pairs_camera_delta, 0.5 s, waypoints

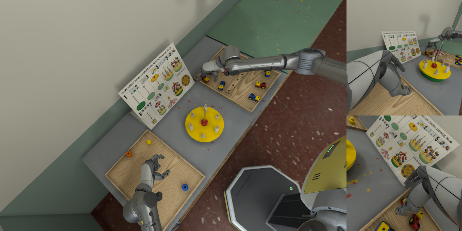R 204 -214 1126, 11 45 89, -97 -16 20, 52, tips 11 4 134, 16 97 136, 7 47 80, -11 44 71. L -38 220 842, 62 -4 78, 42 86 -29, 31, tips 13 -18 134, 17 -84 135, 7 -47 80, -11 -44 71. Base. Camera 1013, -13 -44 -89

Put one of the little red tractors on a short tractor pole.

R: position x=+51 y=-82 z=+66 rotation rx=+3.2 ry=+9.8 rz=+19.4 grip=+1 thumb thumb_x=+0 thumb_y=+0 thumb_z=+0 index index_x=+0 index_y=+0 index_z=+0 middle middle_x=+0 middle_y=+0 middle_z=+0 ring ring_x=+0 ring_y=+0 ring_z=+0 | L: position x=+0 y=+0 z=+0 grip=+1 thumb thumb_x=+0 thumb_y=+0 thumb_z=+0 index index_x=+0 index_y=+0 index_z=+1 middle middle_x=+0 middle_y=+0 middle_z=+0 ring ring_x=+0 ring_y=+0 ring_z=+0 | base forward=+0 left=+0 turn_left=+0.0
